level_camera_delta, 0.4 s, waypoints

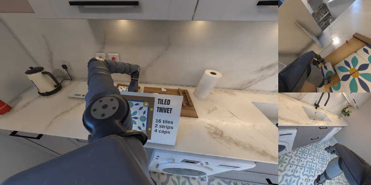R 521 323 -330, 0 100 0, 91 0 41, 96, tips 15 -12 123, 21 106 124, 4 106 125, -13 107 122, -28 104 102. L -63 554 547, 0 100 0, 21 0 98, 27, tips 15 -18 124, 16 -75 126, 6 -45 63, -10 -42 56, -22 -42 51. Base. Head 66 43. Camera 601, 0 68 73, 100 0 0

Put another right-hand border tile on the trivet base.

R500500500 L498516501500499500485t501485498i501515498m500500501r500500500l501500500
